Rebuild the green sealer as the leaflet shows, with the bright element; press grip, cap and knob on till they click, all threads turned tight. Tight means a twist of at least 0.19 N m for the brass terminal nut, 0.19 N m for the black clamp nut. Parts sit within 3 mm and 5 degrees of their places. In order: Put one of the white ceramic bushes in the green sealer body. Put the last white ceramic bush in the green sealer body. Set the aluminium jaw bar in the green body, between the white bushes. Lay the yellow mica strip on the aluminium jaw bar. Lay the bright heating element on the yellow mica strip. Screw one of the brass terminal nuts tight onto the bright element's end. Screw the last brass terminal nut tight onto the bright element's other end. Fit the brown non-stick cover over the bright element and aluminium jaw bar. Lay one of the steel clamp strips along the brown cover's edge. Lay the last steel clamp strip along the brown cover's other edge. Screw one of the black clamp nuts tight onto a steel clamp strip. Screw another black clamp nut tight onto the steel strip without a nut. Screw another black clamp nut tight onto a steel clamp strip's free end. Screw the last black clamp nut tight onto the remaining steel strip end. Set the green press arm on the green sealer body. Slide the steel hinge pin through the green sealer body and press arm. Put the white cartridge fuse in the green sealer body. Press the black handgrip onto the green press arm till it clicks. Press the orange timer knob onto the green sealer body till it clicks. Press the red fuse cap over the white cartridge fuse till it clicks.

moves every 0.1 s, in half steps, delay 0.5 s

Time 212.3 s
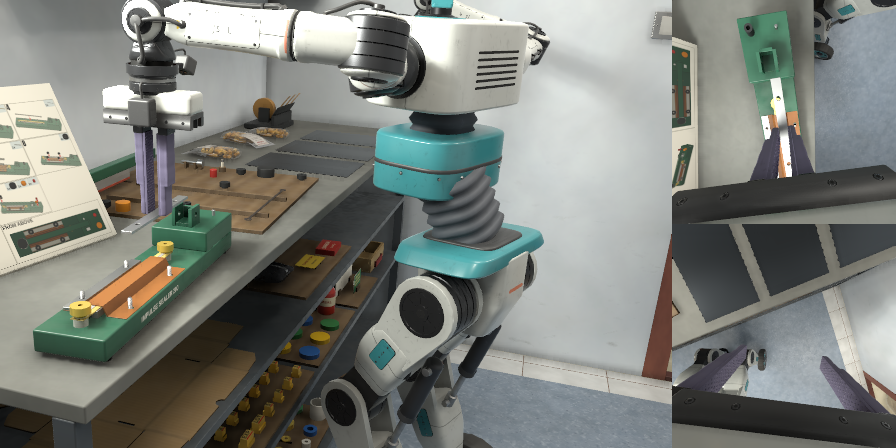C518 R560560728500600500572500569128e630518717 L440575489500600501598500480015e515512478

L500516498
L500506500
hold
L500500502
hold
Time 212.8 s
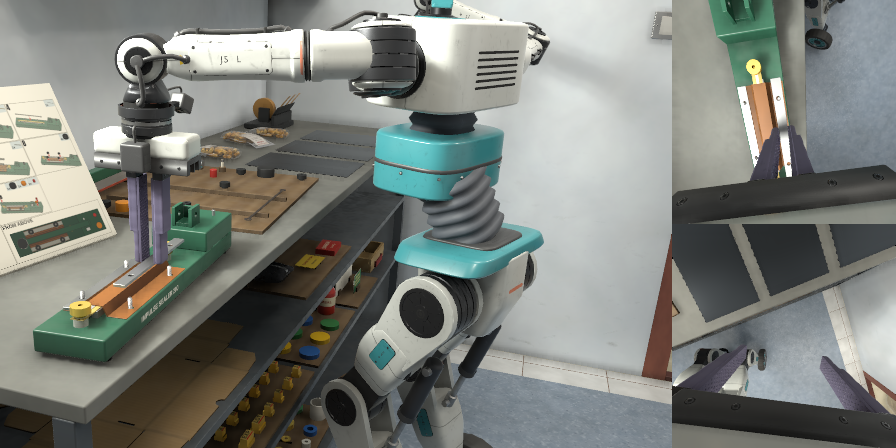C518 R560560728500600500572500569128e630518717 L442588470500600501598500480015e517515478

hold
L498502500
L496506503
L496508503
L498510500
L500510500
L500510500
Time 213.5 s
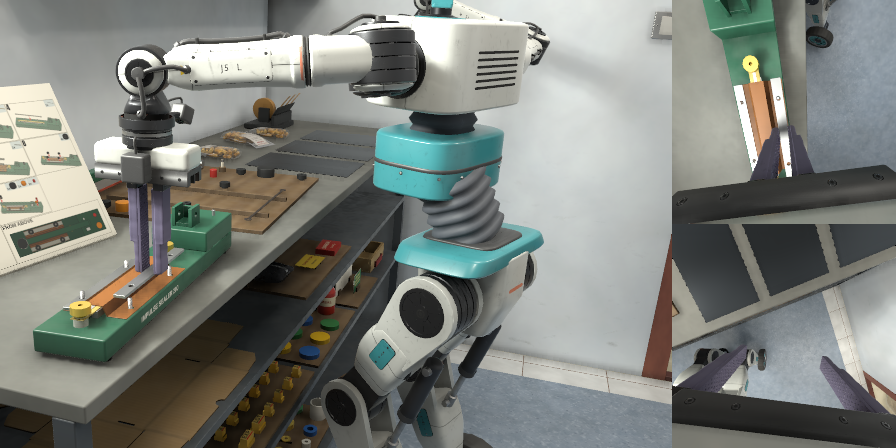C518 R560560728500600500572500569128e630518717 L442590470500600500598500480015e517515478

L500510500
L500510500
L500512500
L500512500
hold
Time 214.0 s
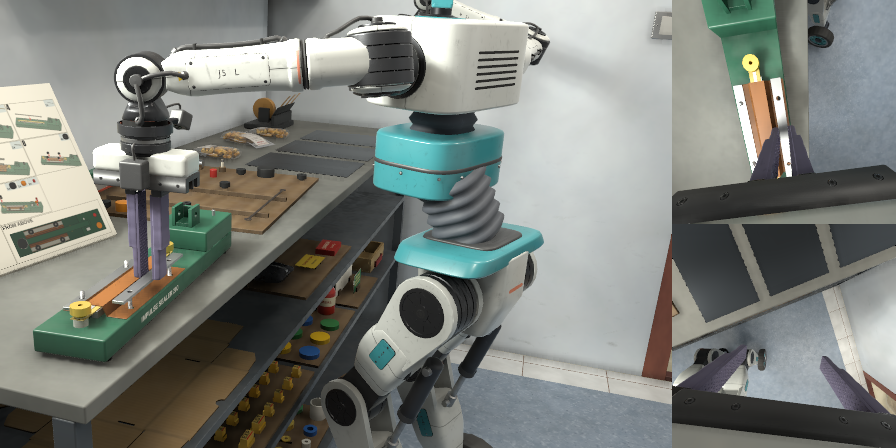C518 R560560728500600500572500569128e630518717 L442592470500600500598500480015e516516477

L498502500
hold
hold
L500500500500500500510
L500500500500500500505
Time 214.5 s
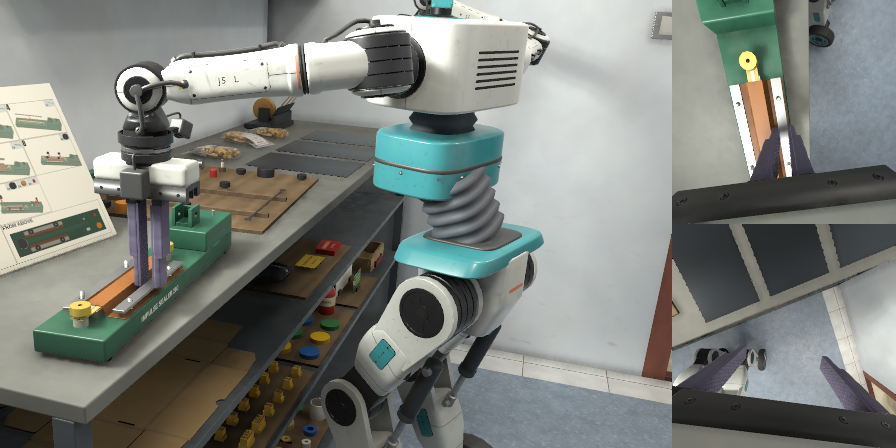C518 R560560728500600500572500569128e630518717 L442595470500600500598500480015e516516477

hold
hold
hold
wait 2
L496486503500498502500
L497466507500494502500
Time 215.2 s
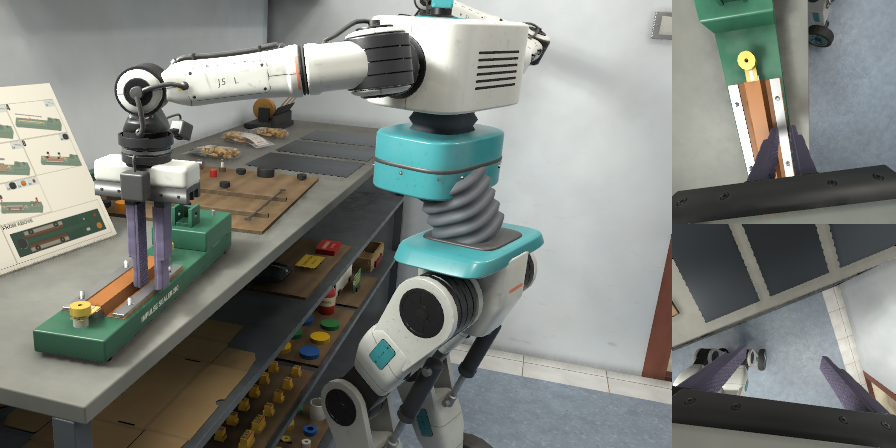C518 R560560728500600500572500569128e630518717 L443596470501600500598499480024e516516477

L498448523500484500500
L500440543502476500500
L501442567502472500500e502488502
L501452586500470500517
L499462598500468500500
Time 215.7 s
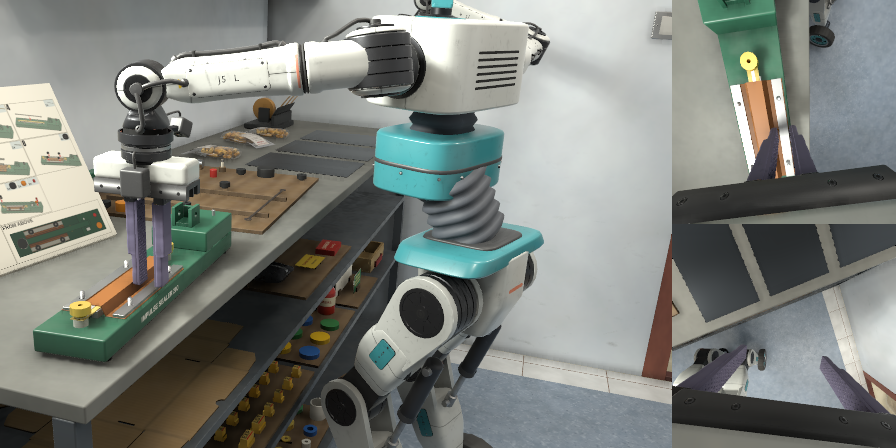C518 R560560728500600500572500569128e630518717 L442594470500600500598500481020e516516477

L501472604502468498500
L501480608502470498500
L499486608502470500500
L499490608502470500500
L499492608502472500500e446506507
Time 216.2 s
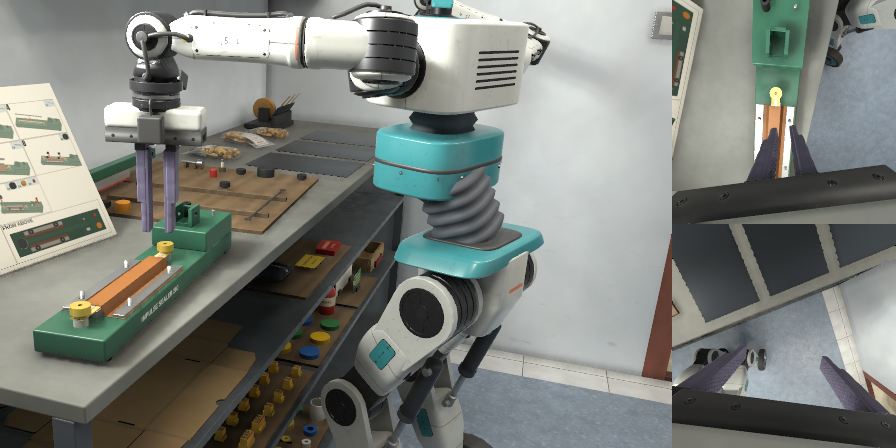C518 R560560728500600500572500569128e630518717 L442579487499600500600501505020e517512478

L501494608502472500500
L501498608502472500500
L499500608502474500500
L499502608502474500500
L499504608502472498500
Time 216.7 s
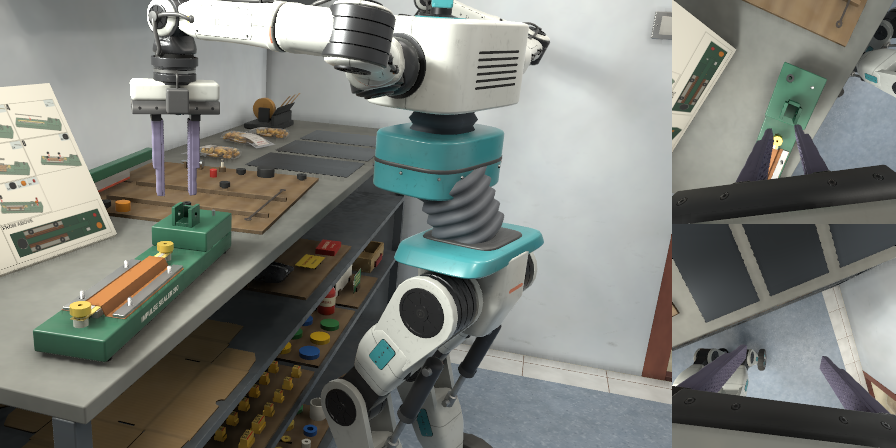C518 R560560728500600500572500569128e630518717 L442574516500600500594500533037e509509479

L499506608502472500500
L499508608500472500500
L501510608500472500500
L499510608502474500500
L499512608502474500500
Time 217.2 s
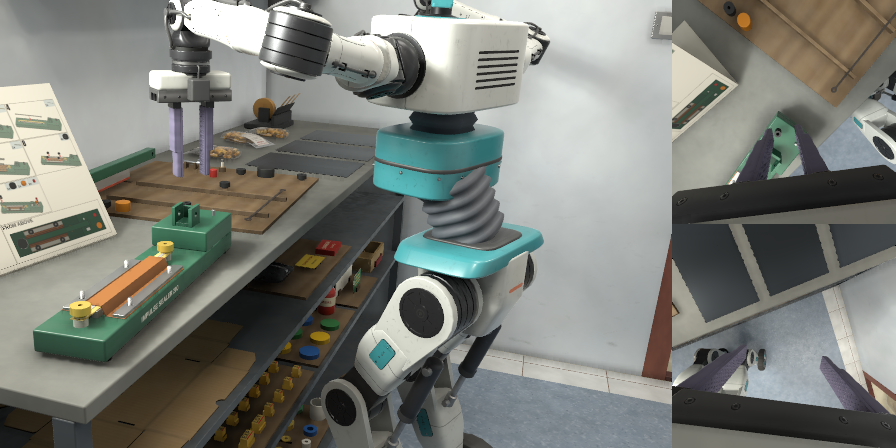C518 R560560728500600500572500569128e630518717 L442574546500600500583500556037e488513484

L499514608502472500500e430546600
L501516606500472500500e442532597
L501516606500472502500e452518597
L501518606502472502500e462506595
L499522606502472500500e470498592
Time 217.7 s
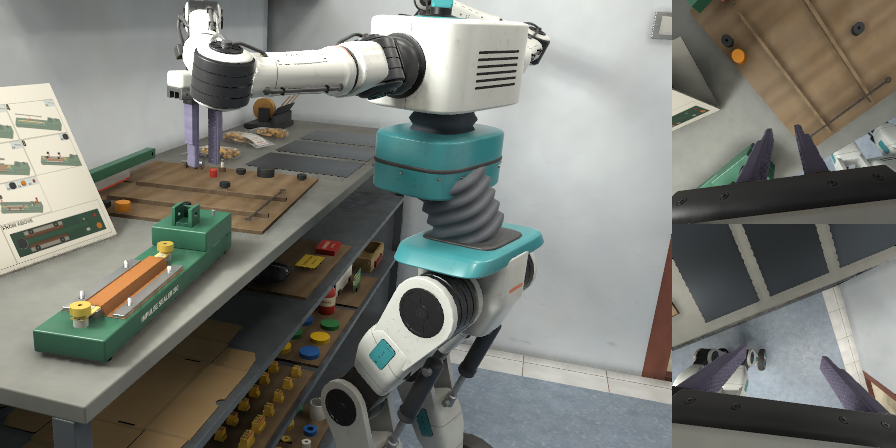C518 R560560728500600500572500569128e630518717 L441576575500600500566500575037e461526502

L499524606502472500500e477502597
L499528606502470502500e485510597
L500532602502468502500
L501536594502470502500
L500540580502470500500
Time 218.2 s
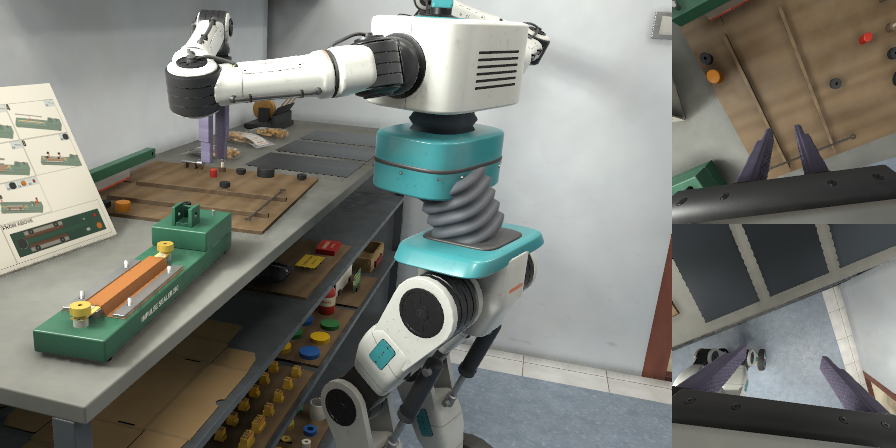C518 R560560728500600500572500569128e630518717 L441580602500600500546500589037e446534530

L499538557502474500500
L498534533502480502500
L499528515502488502500
L499518504
L500510500500498500500
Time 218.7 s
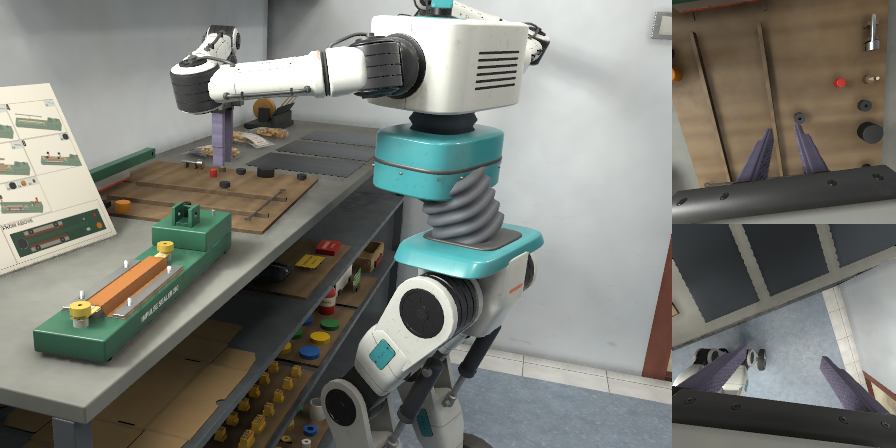C518 R560560728500600500572500569128e630518717 L441589632500600499517501599037e442537557

hold
L500500500
hold
hold
L500508500
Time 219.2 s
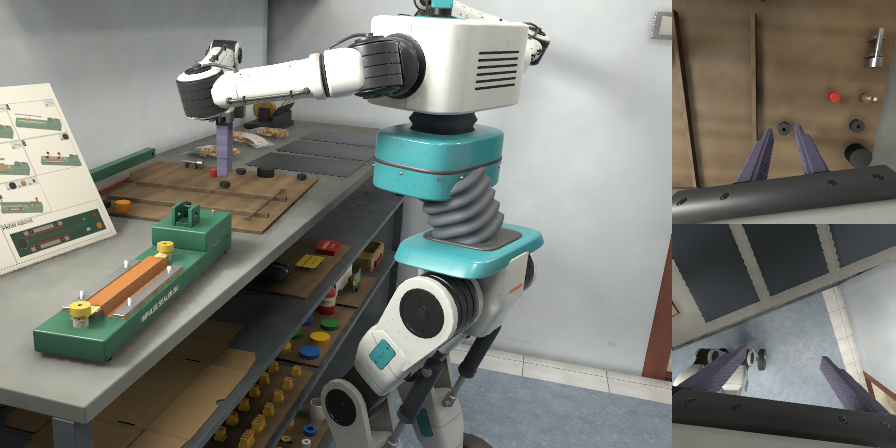C518 R560560728500600500572500569128e630518717 L441596638500600500503500600037e443541564

L502520500
L502526500
L500522500
L500514500
L500508500
L500504500
hold
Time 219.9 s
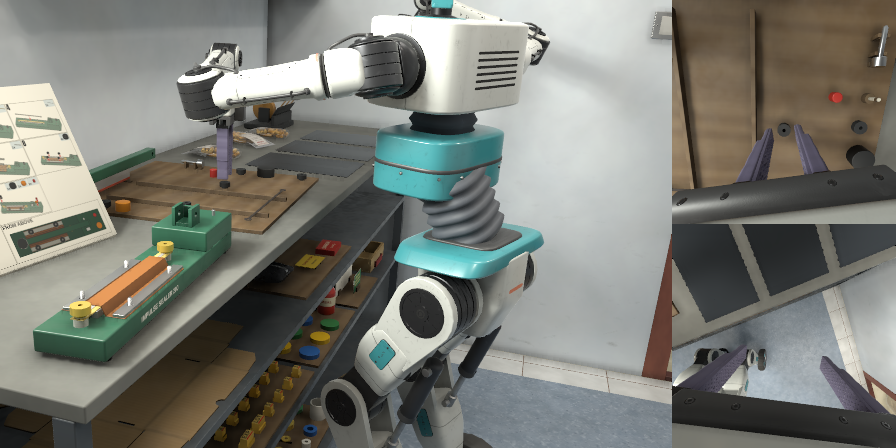C518 R560560728500600500572500569128e630518717 L442599638500600500503500600037e444542564

L500500500500500500463
hold
hold
hold
hold
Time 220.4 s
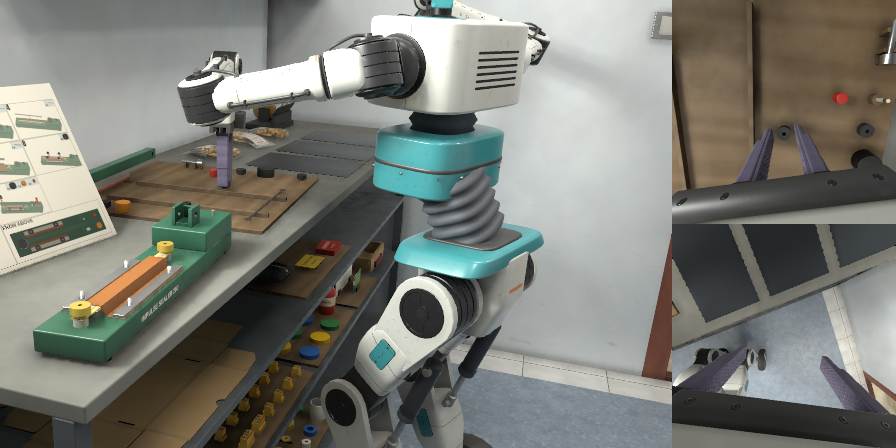C518 R560560728500600500572500569128e630518717 L441602638500600500503500600037e444543564

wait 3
L502482498500496500500
L501462494500490500500
L498452478500480500500
L496450458500472500500
L493452436500466500500e492478442
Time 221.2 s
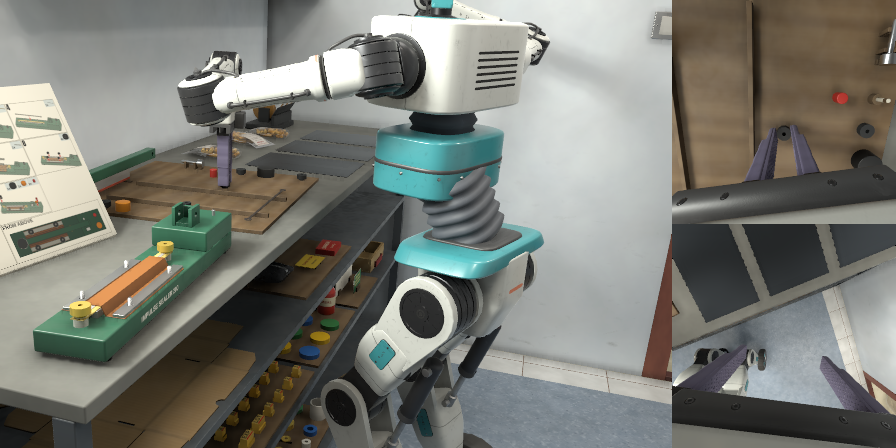C518 R560560728500600500572500569128e630518717 L441602638500600500503500600024e444543564

L492456422500462500500e496478427
L492460410500462498500e499468414
L492466402500462498500e506464407
L492470398498462498500e514472405
L491474394498462498500e523480403
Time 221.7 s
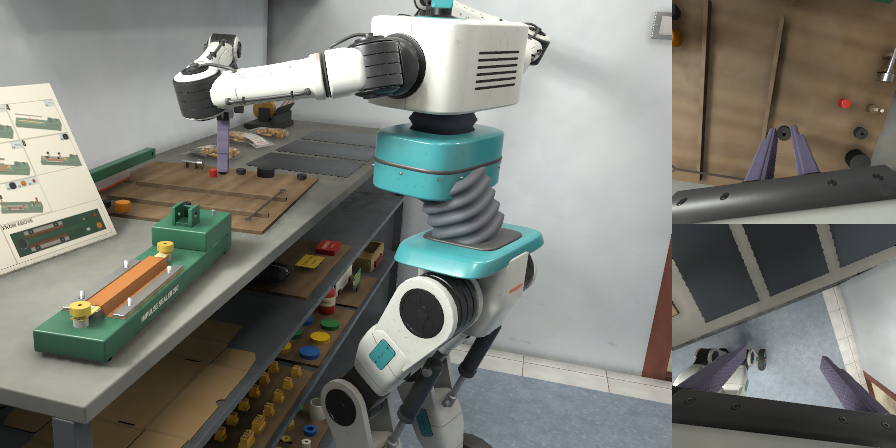C518 R560560728500600500572500569128e630518717 L441592632499600500486500599024e443540560

L490478392500462498500e533478400
L490480390500462498500
L490482390498462498500
L490484390498462498500
L490486390500464500500
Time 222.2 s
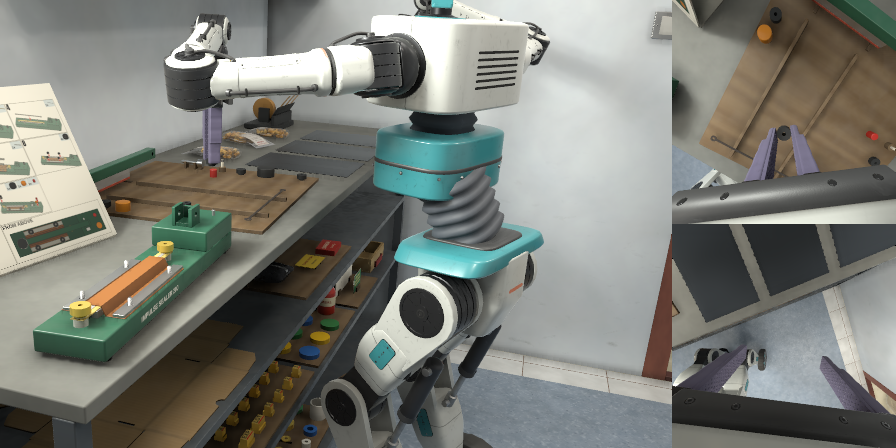C518 R560560728500600500572500569128e630518717 L439582606499600501451499587024e444532535

L490488388500464500500
L490490388498464498500
L490492390498464498500
L490494390498462500500
L490496388498462500500
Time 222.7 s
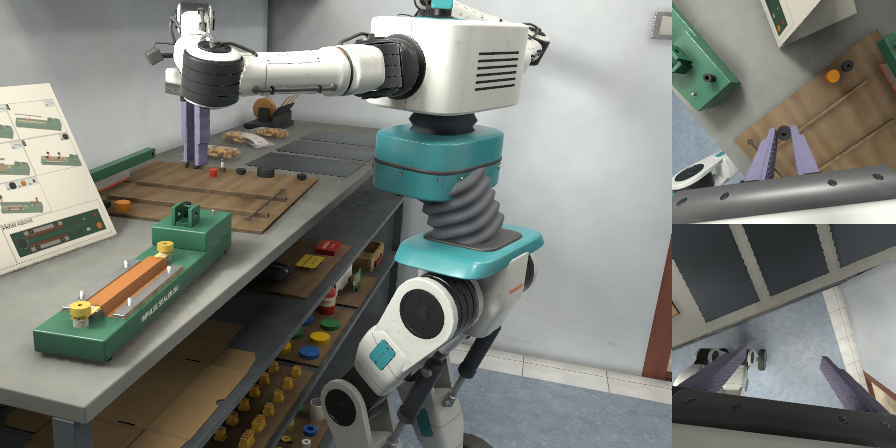C518 R560560728500600500572500569128e630519717 L436577576500600501423499564024e457527508

L490500388500462500500
L490502390500462500500
L490504390498462500500
L490506392498462500500
L491510396500462500500
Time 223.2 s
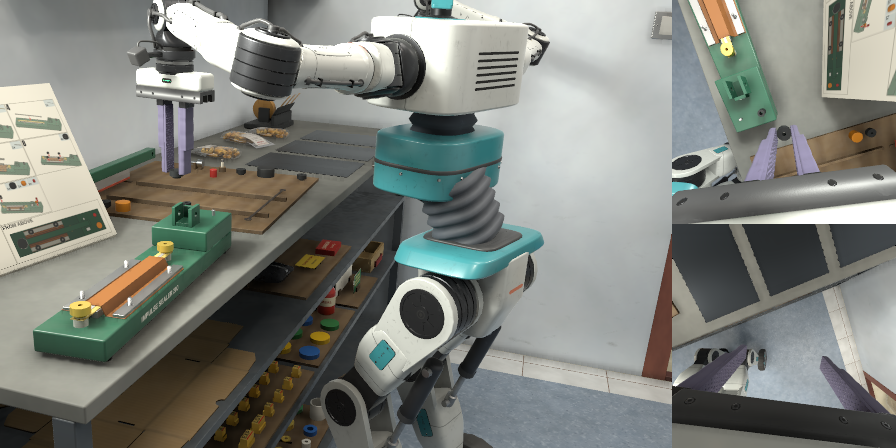C518 R560560728500600500572500569128e630519717 L434574545500600500406500534024e478520489

L492514398498462500500
L491520404498462500500
L492524412498462500500
L494528428498466500500
L494532442498468500500e505508497
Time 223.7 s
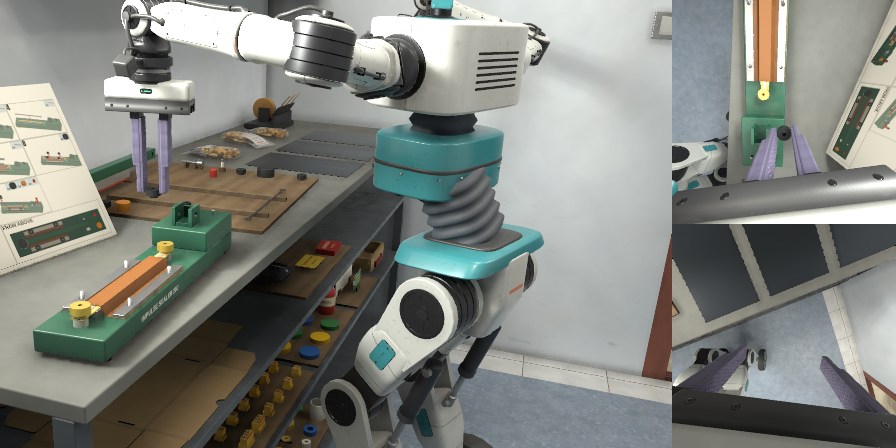C518 R560560728500600500572500569128e630519717 L431575515500600501400500498024e496515481

L495534464498474500500
L496532482500482502500
L500522492500490500500
L500512498
L500506500
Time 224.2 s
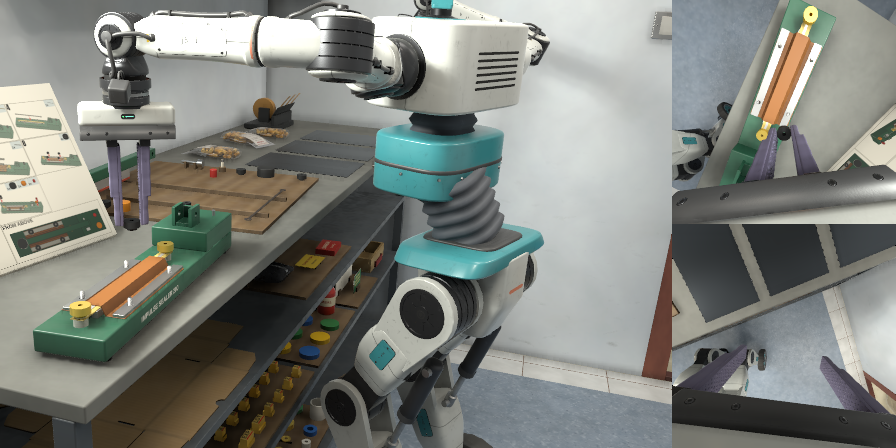C518 R560560728500600500572500569128e630519717 L429582492501600500407501464024e503513480

L500502500
hold
hold
L498502500
L496504503
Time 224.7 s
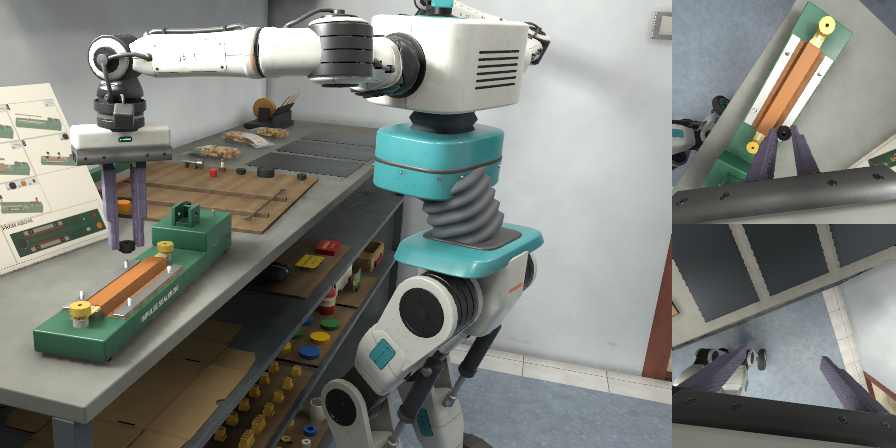C518 R560560728500600500572500569128e630518717 L429588488500600501412501453024e503514479

L498506502
L500508500
L500510500
L500510500
L500510500
L500512500
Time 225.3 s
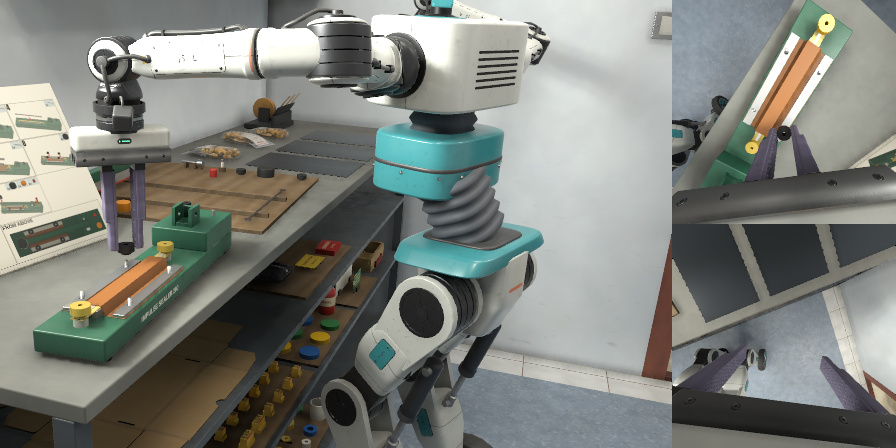C518 R560560728500600500572500569128e630518717 L428589488500600501412501453024e502514479

L500512500
L500510500
hold
hold
L500502500500544500500
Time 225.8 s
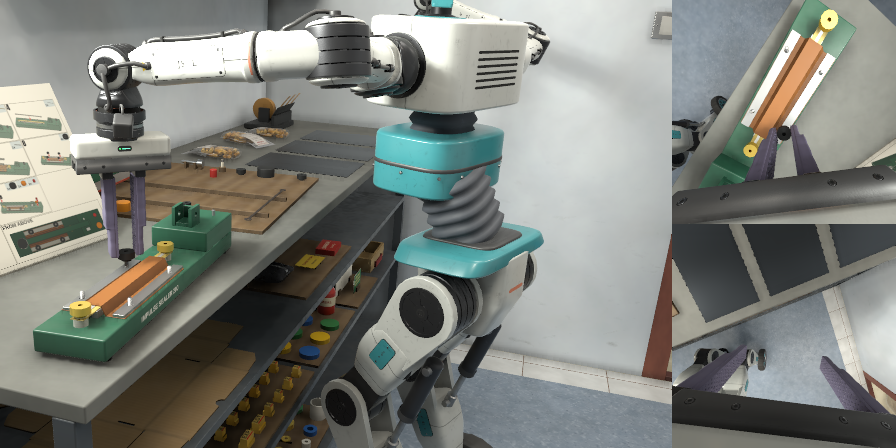C518 R560560728500600500572500569128e630518717 L428592488500600501412501453024e502514479

L500502500500588500500
L498502500500604502500e504508499
L498502500500606502500
L498502500500606500500
L498502500500606500500
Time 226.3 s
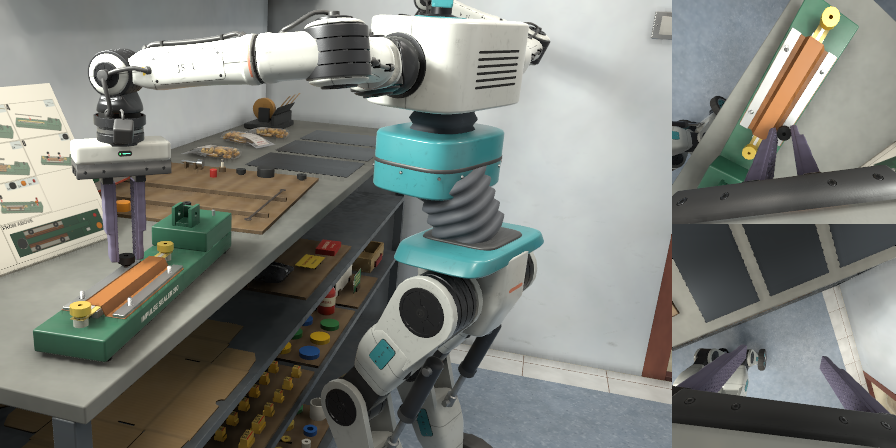C518 R560560728500600500572500569128e630518717 L428593488500600500410500457024e502515479

L498502500500604502500e502510498
L498500500500604502500
L498500500500606500500
L498500502500606502500
L498500502500604502500e504506499
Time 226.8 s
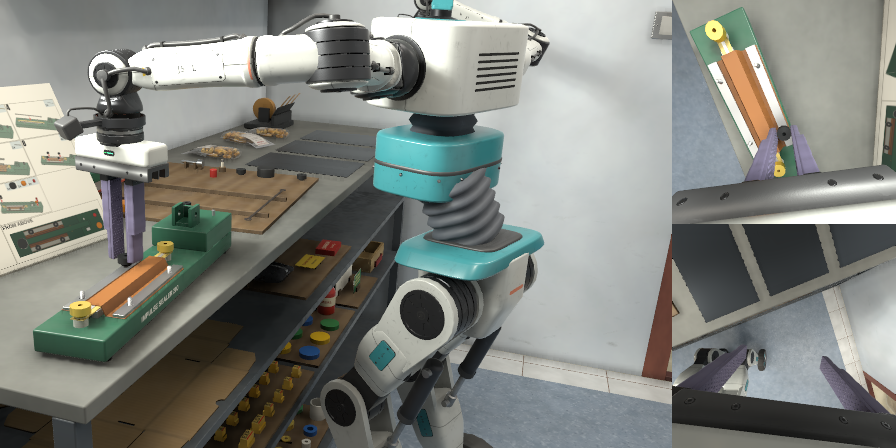C518 R560560728500600500572500569128e629519717 L428593488500600500414500550024e502516479

L498500502500604500500
L498500502500606500500
L498500502500606502500
L498500502500606502500e500510498
L498500502500604500500
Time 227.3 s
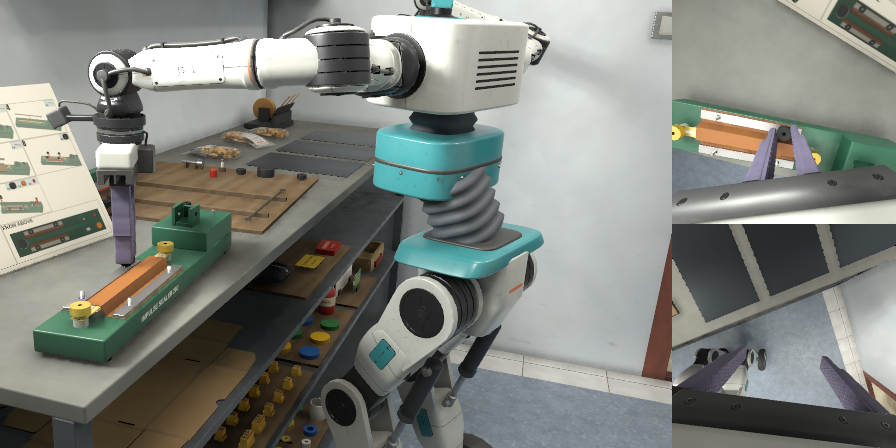C518 R560560728500600500572500569128e630518717 L428593488500600500495500600024e502517479

L498500502500604500500
L498500502500606502500
L500500502502606500500e502506500
L500500502502604500500
L500500502500604502500
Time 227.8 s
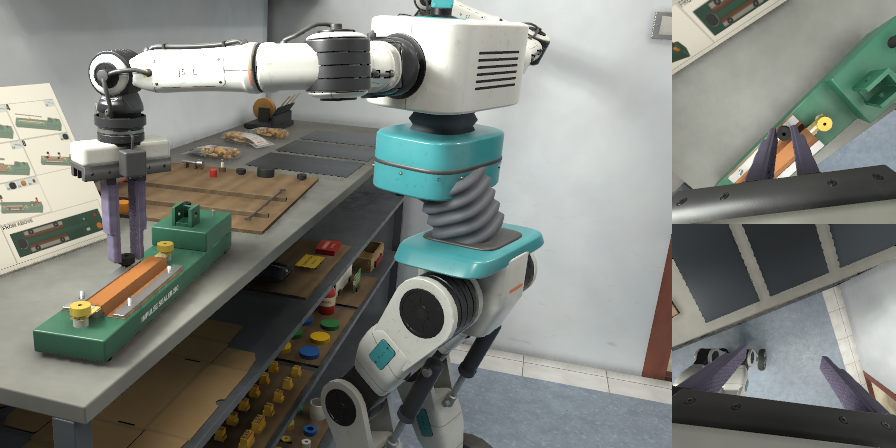C518 R560560728500600500572500569128e630518717 L428593488500600500581500559024e502518479

L500500502500606502500
L500500502500606500500e502506500
L500500502502604500500
L500500502502604500500
L500500502500598500510
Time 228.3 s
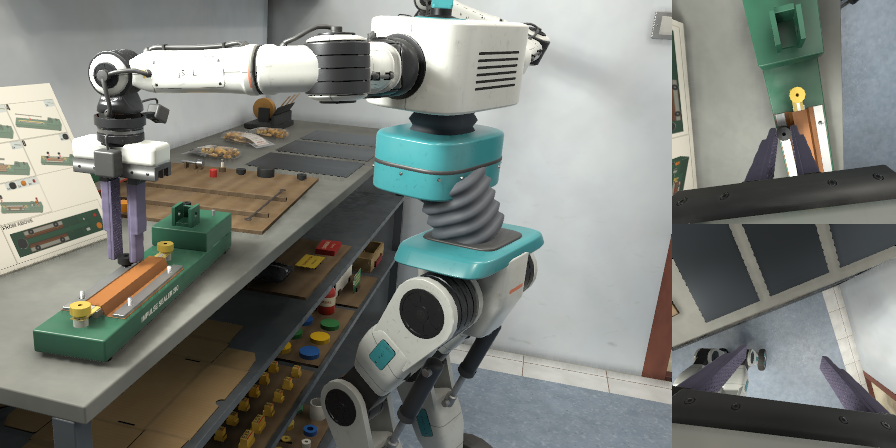C518 R560560728500600500572500569128e630519717 L428593488500600500594500465024e502519479

L500500502500562500500
L500500502502522500500
hold
hold
L500500498
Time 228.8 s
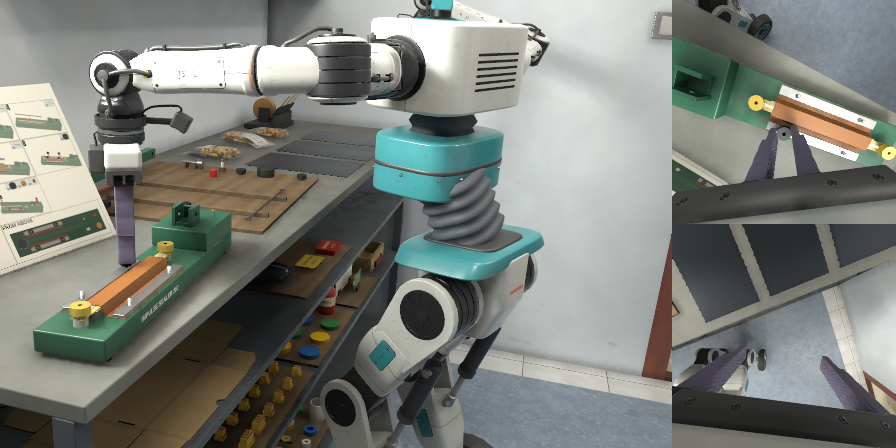C518 R560560728500600500572500569128e629519717 L428593488500600500522500402024e503520479

hold
hold
hold
L500502500500492500500
L500502500500478500500
